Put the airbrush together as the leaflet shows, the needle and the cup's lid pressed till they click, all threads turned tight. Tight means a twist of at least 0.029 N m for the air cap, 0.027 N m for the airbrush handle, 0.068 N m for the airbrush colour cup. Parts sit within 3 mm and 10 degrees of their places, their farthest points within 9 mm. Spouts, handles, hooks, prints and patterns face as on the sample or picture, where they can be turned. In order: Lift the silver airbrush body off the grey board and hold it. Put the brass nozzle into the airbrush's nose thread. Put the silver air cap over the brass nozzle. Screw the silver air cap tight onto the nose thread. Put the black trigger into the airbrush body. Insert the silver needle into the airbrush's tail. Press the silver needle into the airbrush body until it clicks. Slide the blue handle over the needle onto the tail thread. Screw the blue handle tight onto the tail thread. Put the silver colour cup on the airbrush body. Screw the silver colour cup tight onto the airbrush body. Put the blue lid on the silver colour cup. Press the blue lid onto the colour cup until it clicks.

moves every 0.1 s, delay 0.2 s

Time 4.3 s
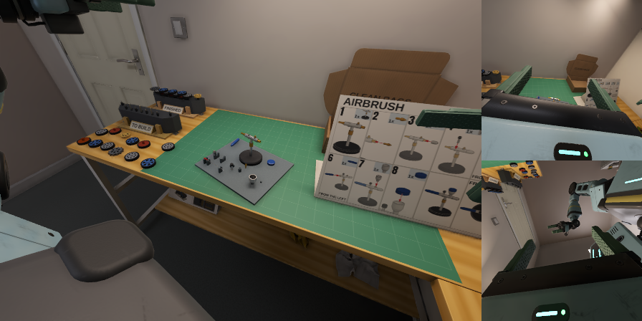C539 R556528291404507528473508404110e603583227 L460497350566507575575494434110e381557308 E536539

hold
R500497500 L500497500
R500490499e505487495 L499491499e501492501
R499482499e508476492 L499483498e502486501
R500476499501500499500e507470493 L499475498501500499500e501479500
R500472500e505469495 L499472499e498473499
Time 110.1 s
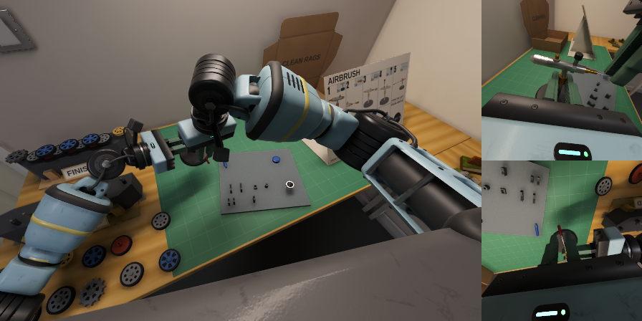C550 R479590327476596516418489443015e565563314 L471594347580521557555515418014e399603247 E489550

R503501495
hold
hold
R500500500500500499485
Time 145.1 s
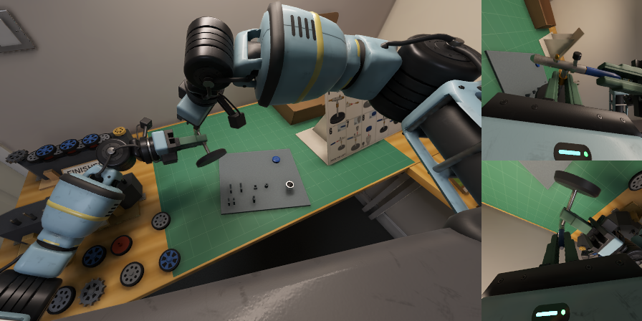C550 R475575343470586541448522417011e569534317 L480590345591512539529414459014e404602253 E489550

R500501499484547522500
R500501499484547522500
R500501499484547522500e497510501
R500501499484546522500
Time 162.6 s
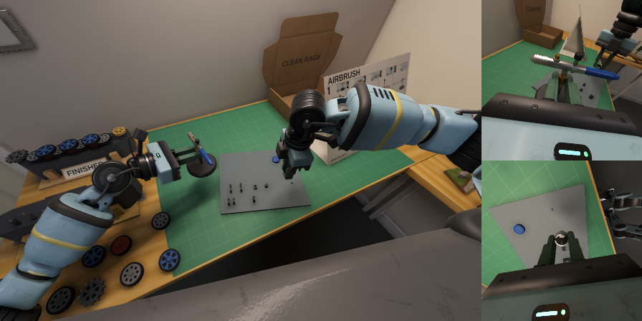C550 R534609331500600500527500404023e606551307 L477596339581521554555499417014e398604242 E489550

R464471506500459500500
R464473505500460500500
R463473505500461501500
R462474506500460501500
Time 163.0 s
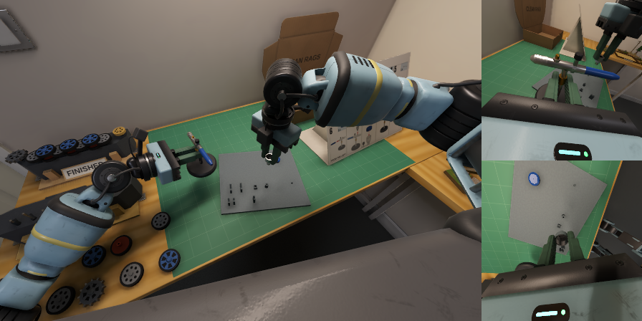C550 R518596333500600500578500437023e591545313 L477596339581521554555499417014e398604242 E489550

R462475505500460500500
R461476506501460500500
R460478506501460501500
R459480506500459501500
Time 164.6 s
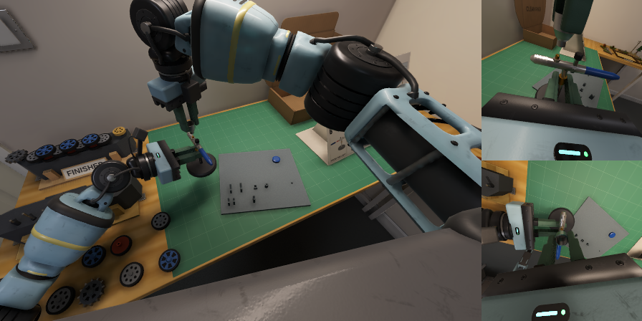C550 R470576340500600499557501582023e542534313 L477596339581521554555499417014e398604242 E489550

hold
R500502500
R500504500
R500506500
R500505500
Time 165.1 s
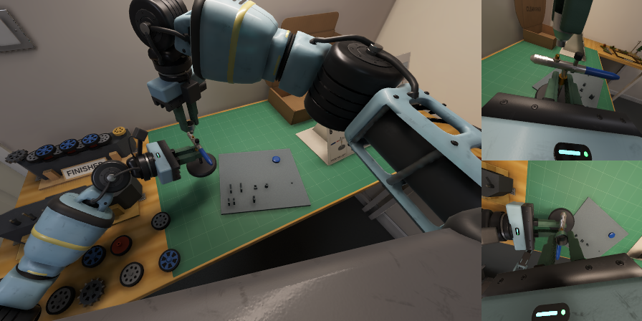C550 R470577341500600500557500582023e542534313 L477596339581521554555499417014e398604243 E489550

R500503500
R500501499
hold
hold
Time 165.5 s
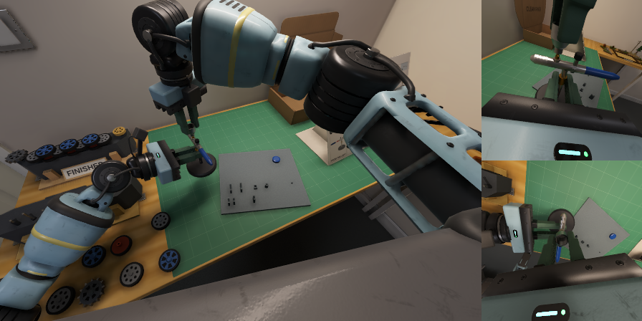C550 R470579341500600500557500582023e542535313 L477596339581521554555499417014e398604242 E489550

R500500500
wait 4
R500501500
hold
R501502500
R501502499
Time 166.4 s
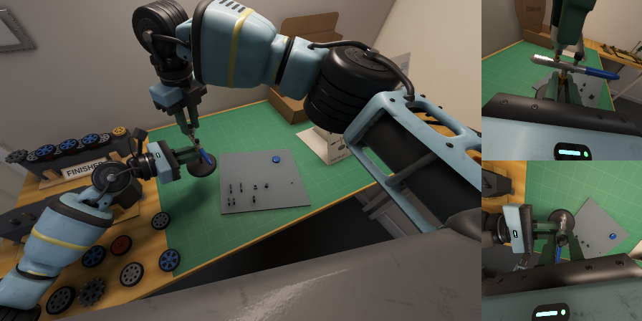C550 R470579341500600500557500582023e542536313 L477596339581521554555499417014e398604243 E489550

R500503499
R500503500500502500500
R500502500500513500500
R500501500500527500500
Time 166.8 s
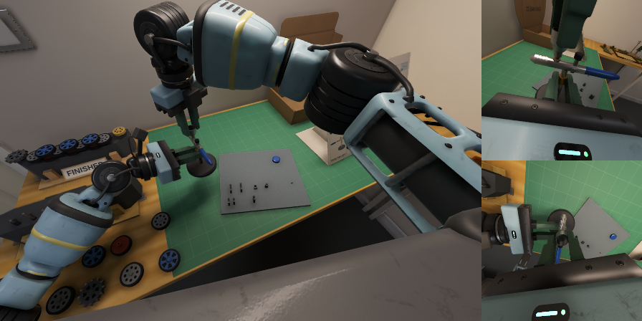C550 R470580341500600500557500582023e542536313 L477596339581521554555499417014e398604243 E489550

R500501499500540500500
R500501499500549500500
R500501499500552500500
R500501500500553500500
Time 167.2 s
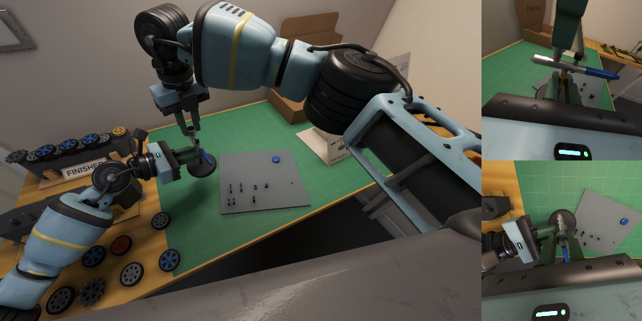C550 R470581341500600500588500547023e542536313 L477596339581521554555499417014e398604242 E489550

R500501500500553500500
R500501500500553500500
R500501499500553500500
R500501499500554500500
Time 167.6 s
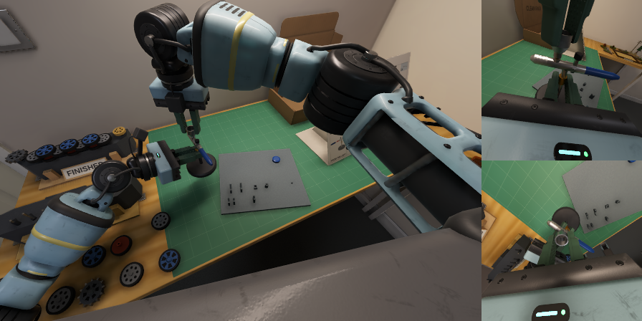C550 R470580341500600500595500469023e542536313 L477596339581521554555499417014e398604243 E489550

R500501500500553500500
R500501500500553500500
R500501500500554499500
R500501500500554499500e500496499
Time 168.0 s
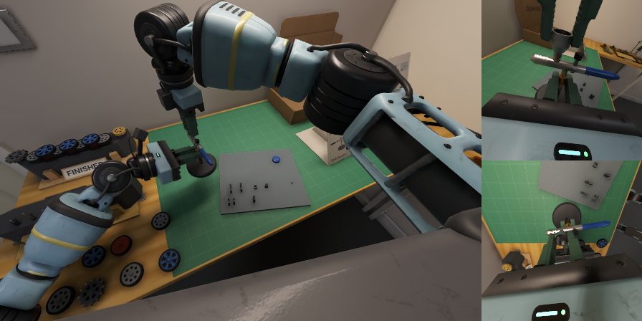C550 R470580341500600499544500410023e542536313 L477596339581521554555499417014e398604243 E489550

R500501500501553500500
R500501500501553500500
R500501500500553500500
R500501500500554499500
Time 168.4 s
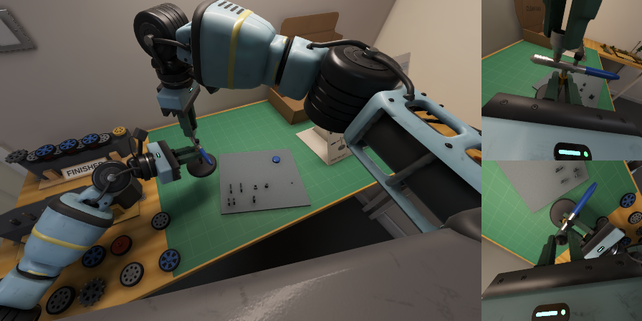C550 R470581341500600500475500403023e542535313 L477596339581521554555499417014e398604243 E489550

R500501500500554499500
R500501499501553500500
R500501499501553500500
R500501500500553499500
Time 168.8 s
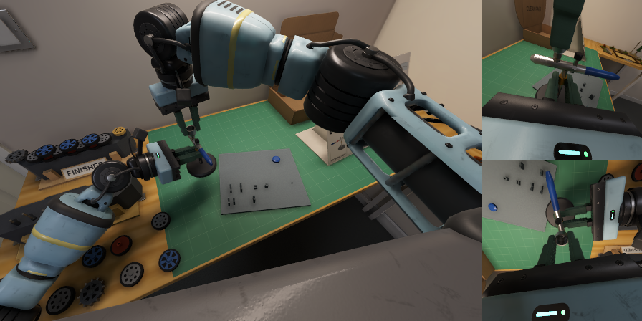C550 R470581341500600499408500460023e542535313 L477596339581521554556499417014e398604242 E489550

R500501500500553499500
R500501500500553500500
R501501499500553500500
R501501499500553499500
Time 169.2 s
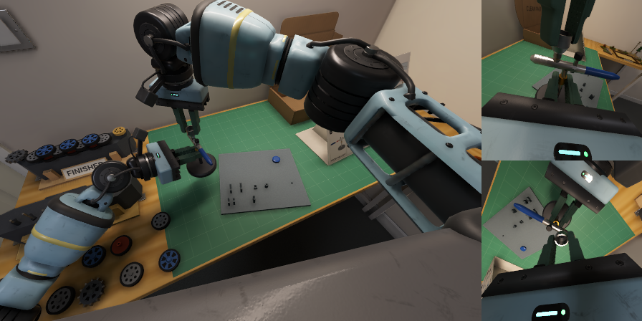C550 R470581341500600499404501529023e541534313 L477596339581521554556499417014e398604242 E489550

R500501499500553499500
R500501500500551500500
R500501500500544500500
R500501499500534500500
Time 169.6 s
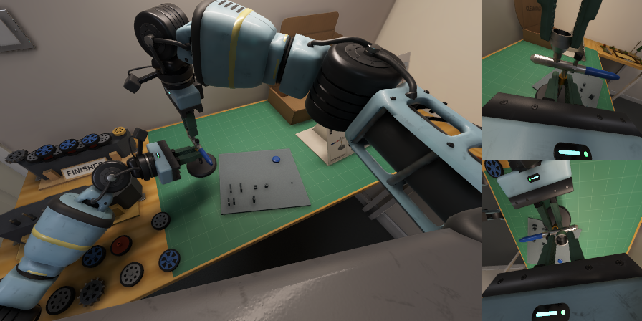C550 R470581341500600499455501589023e542534313 L477596339581521554555499417014e398604243 E489550

R500501499500519500500
R500501499500507500500
hold
hold
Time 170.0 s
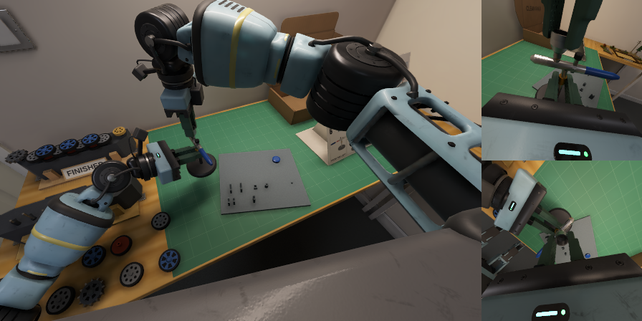C550 R470581341500600500505500600023e542534313 L477596339581521554555499417014e398604243 E489550

R500501500500486500507
R500501500500471500500
R500501499500458500500
R500500499500450500500
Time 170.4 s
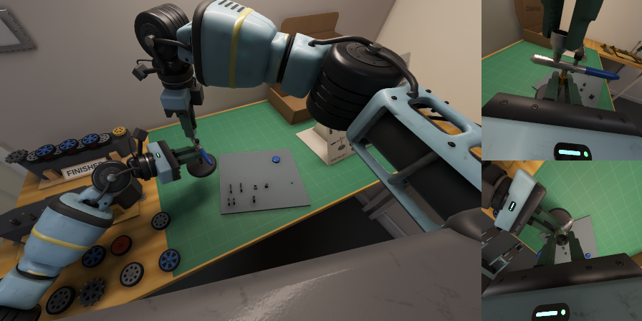C550 R470581341500600500497500600030e542534313 L477596339581521554556499417014e398604243 E489550

R500499500500447500500
R500499500500445501500
R500499500500445501500
R500500500500446500500
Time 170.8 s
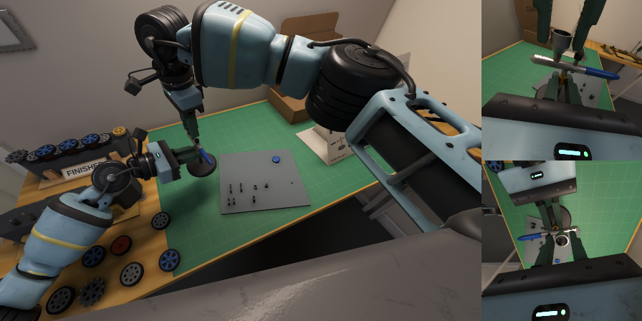C550 R470581341500600499425501567030e542535313 L477596339581521554555499417014e398604243 E489550

R500500500501446500500
R500500499500446500500
R500499499500446500500
R500499499500446501500
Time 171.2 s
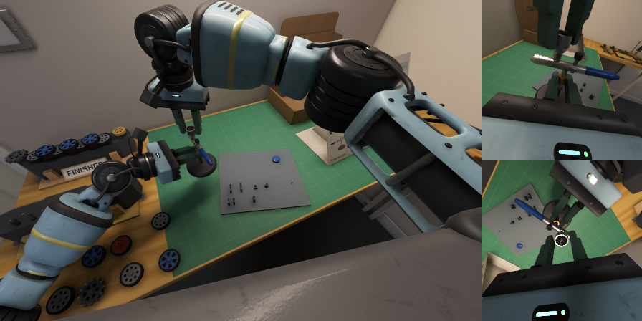C550 R470581341500600500400500491030e542535313 L477596339581521554555499417014e398604243 E489550

R500500500500446501500
R500500500500446500500
R500500499500446500500
R500499499500446500500
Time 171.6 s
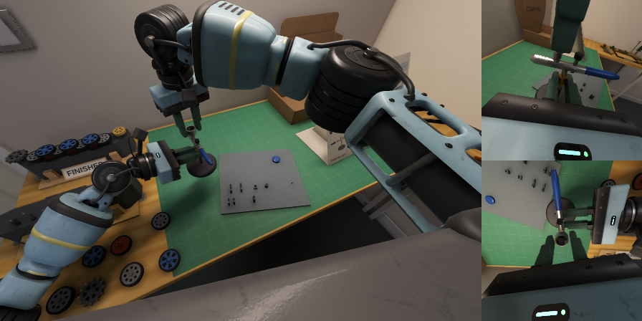C550 R470581341500600500439500421030e541535313 L477596339581521554555499417014e398604242 E489550

R500500500500446500500
R500500500500446501500
R500500499500446501500
R500499499500446500500
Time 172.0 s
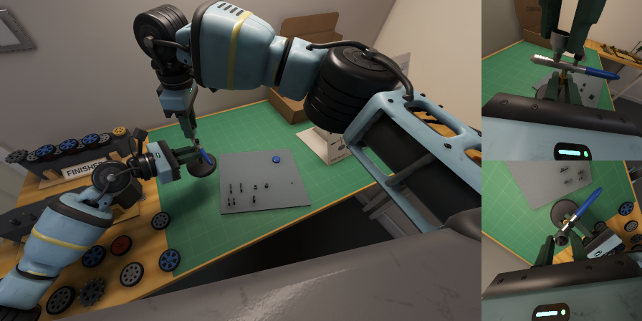C550 R470581341501600500517500401030e542535313 L477596339581521554555499417014e398604242 E489550

R500499499500446500500
R500500500500446500500
R501500500500446500500
R500500500500446500500
